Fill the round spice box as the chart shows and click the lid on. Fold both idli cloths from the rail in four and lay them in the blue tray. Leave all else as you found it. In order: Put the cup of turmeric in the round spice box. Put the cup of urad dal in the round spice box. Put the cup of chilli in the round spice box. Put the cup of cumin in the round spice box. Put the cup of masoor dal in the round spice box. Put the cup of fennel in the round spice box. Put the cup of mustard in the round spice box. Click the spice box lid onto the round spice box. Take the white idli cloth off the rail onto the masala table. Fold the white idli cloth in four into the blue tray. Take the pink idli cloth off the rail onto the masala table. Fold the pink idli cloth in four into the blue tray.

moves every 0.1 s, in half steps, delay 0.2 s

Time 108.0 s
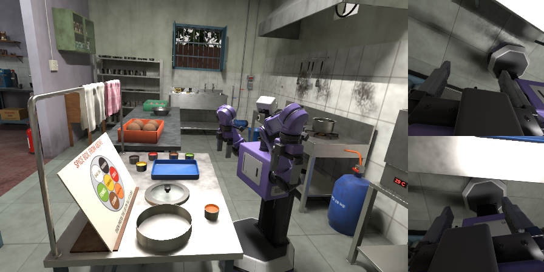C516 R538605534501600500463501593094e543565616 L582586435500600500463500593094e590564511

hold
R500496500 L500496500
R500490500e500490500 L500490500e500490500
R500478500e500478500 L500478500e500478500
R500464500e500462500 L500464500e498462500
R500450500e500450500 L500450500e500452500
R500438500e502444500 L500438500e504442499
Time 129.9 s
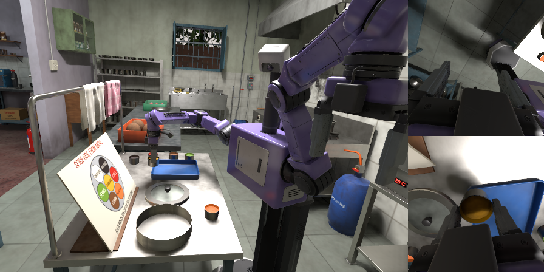C516 R446614523499600500482500598062e503567584 L562531331500600500456500590094e565509408

R566498377500488498500
R559500375498490498500
R553500374498490500500
R547500373498490500500e451430403
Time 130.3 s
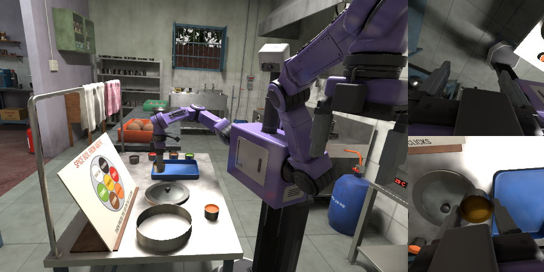C516 R458614503500600501475499597062e497557577 L562531331500600500456500590094e564509408

R542500370498488500500e451440393
R540502366498488498500e454448385
R537504363498488498500e458454376
R535504361498488498500e463462371
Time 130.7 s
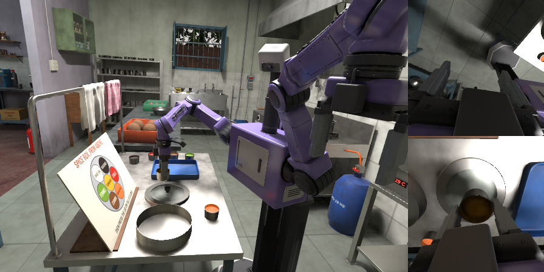C516 R465613483499600501470499595062e489545562 L562531331500600500456500590094e564509408

R535504361498488500500e469472368
R533506361498490500500e474482366
R531508362498490500500e483492367
R527510366498490500500e488500372
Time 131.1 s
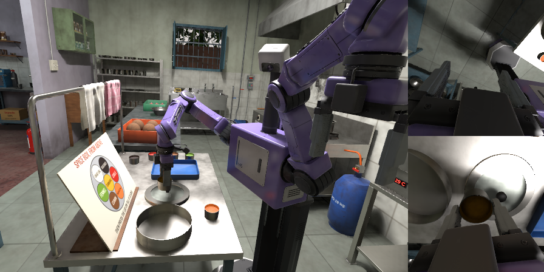C516 R471614462500600501464499593062e483538542 L562531331500600500456500590094e564509408

R523512373498490498500
R519516386498490500500
R515522397
R513536410
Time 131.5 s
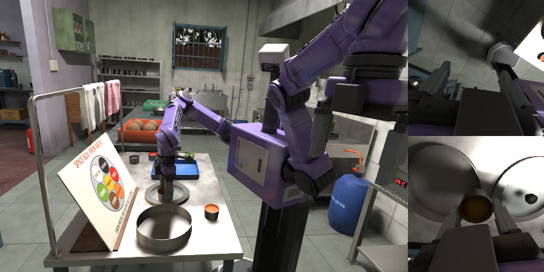C516 R475615442500600501459499591062e481537522 L562531331500600500456500590094e564509408

R510550423e499536423
R508558444
R503558463
R501552482
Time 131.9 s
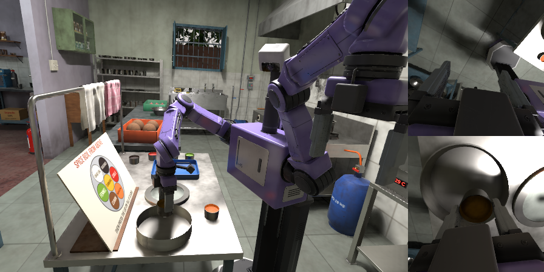C516 R477620427500600501457499590062e482540507 L562531331500600500456500590094e564509408

R500546492
R502530498
hold
hold
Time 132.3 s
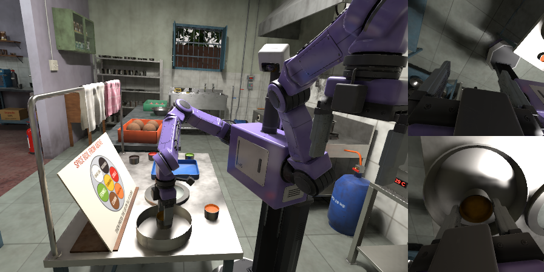C516 R478628423500600501457499590062e481544501 L562531331500600500456500590094e564509408

hold
R500500500
hold
hold
R500504500
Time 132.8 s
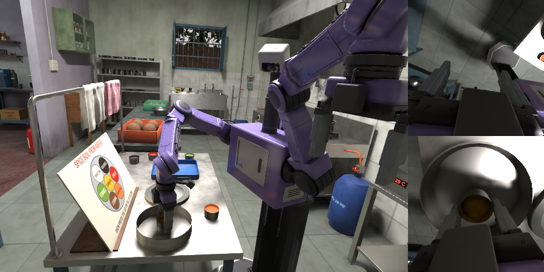C516 R478630423499600500456500590062e481545501 L562531331500600500456500590094e564509408

R500506500
R500510502500498498500
R498510502
R498510502
R500508502
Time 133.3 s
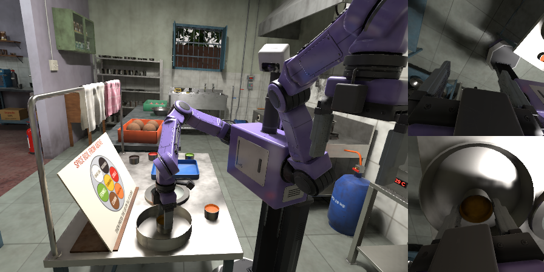C516 R478631423500600500456500590062e480546501 L562531331500600500456500590094e564509408

R500508502
hold
R500506500
R500500500
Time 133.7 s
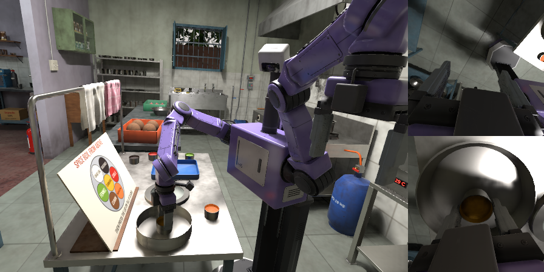C516 R478633423500600500456500590062e480547501 L562531331500600500456500590094e564509408

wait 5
R500500500500500500508
hold
hold
hold
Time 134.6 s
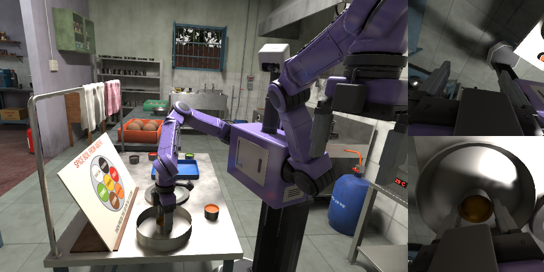C516 R478633423500600500456500590069e480547501 L562531331500600500456500590094e564509408

hold
R500494500
R500488500
R500476500
R500470502
R500464502
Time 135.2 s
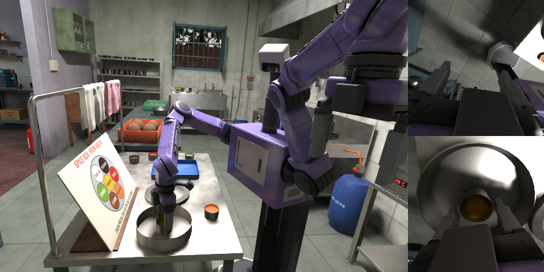C516 R478632423500600500456500590070e480546501 L562531331500600500456500590094e564509408

R500464502
R500472500
hold
hold
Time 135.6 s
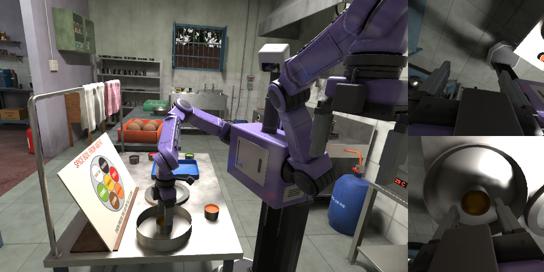C516 R478627423500600500456500590070e481543502 L562531331500600500456500590094e564509408

hold
hold
R498490513500502500500
R495480527e496488531
R491470551500504500500e494480556
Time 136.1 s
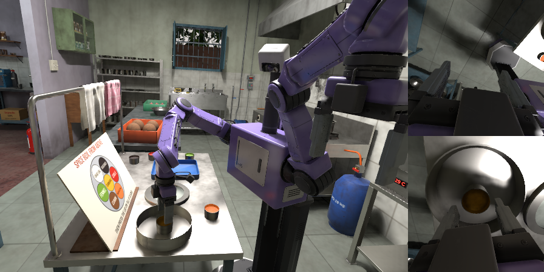C516 R478625423500600500456500590070e482542502 L562531331500600500456500590094e564509408

R489466571500506500503e494476574
R485470590498508502500e497474592
R481478605498510502500e500478606
R477486616498510502500e504484615
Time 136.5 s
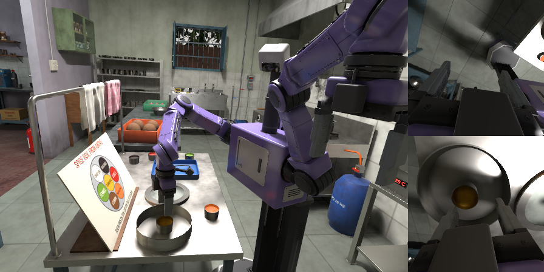C516 R476621431500600500458500591073e481540509 L562531331500600500456500590094e564509408

R477488623500510502500e507492621
R475492627500510502500e512498624
R474494629501510504503e518506627
R474496629501510504500e524514628
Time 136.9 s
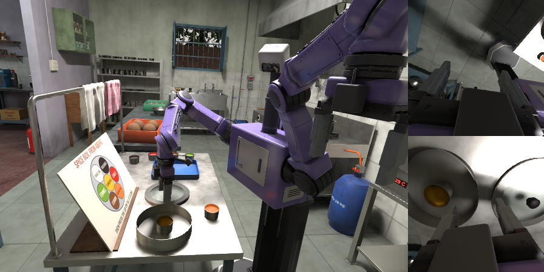C516 R473618448498600498463501593073e481537526 L562531331500600500456500590094e565509408

R471498628501510504500e530524627
R469498626500510502500e533534622
R466500622500510502500e539542619
R462502623500510502500e542552614
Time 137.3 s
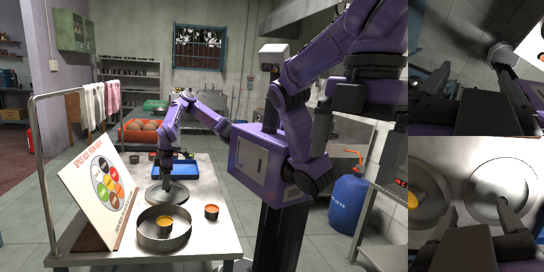C516 R468618468496600498468501595076e484539546 L562531331500600500456500590094e565509408

R457502624501508504503e547564609
R450504624501508504500e550572600
R446506622501508504500e549582588
R439508620
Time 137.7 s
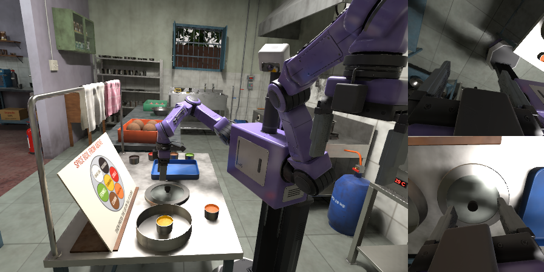C516 R462618487494600497472501596079e490546565 L562531331500600500456500590094e564509408

R435508616503508504500
R430510613503508504500
R427510606503508504500
R423510596501508504500
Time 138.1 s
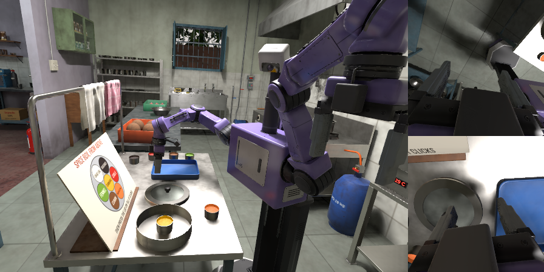C516 R452618506492600497476501597079e498559579 L562531331500600500456500590094e564509408

R417512587501508504500
R409514578501510504500
R400516574501510506500
R390518566501510506500
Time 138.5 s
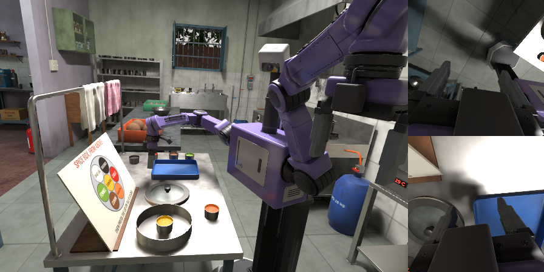C516 R440620520490599497480501598079e503568584 L562531331500600500456500590094e564509408

R385520559501510506500
R385520546501510506500
R387518536501510506500
R393516525499508506500
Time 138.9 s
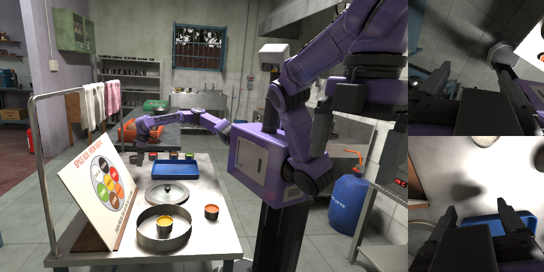C516 R424623530488599498485501599079e500564581 L562531331500600500456500590094e564509408

R399514515e445480435
R404512508
R409512503501502504500
R420512499
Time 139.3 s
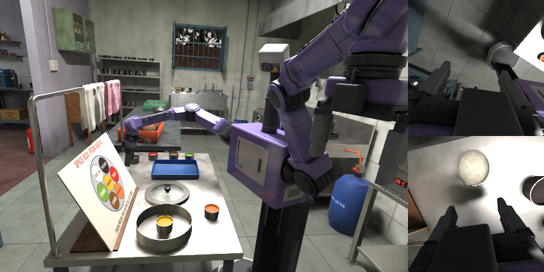C516 R409626534487599498489501599079e491557571 L562531331500600500456500590094e564509408

R436514496
R454520495
R471526497
R483532497
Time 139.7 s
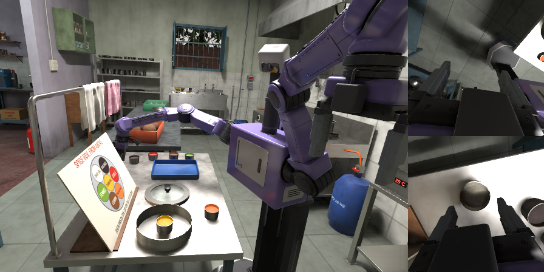C516 R396628535486599498490500600079e483557560 L562531331500600500456500590094e565509408

R492534500
R496526499
hold
hold
